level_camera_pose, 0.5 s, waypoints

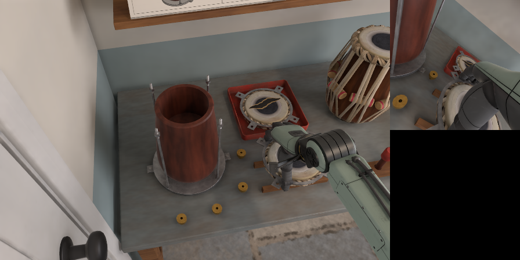R 202 724 445, -2 100 0, -13 0 99, 115, tips 21 -19 144, 27 125 145, 6 136 143, -16 141 136. Base. Camera 795, -2 79 61, 100 3 0
R550681361498600500487500599115t500500500i500500500m500500500r500500500 B500500500

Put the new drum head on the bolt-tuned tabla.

R543654368498600500487500599114t496540506i500479504m500482503r500489504
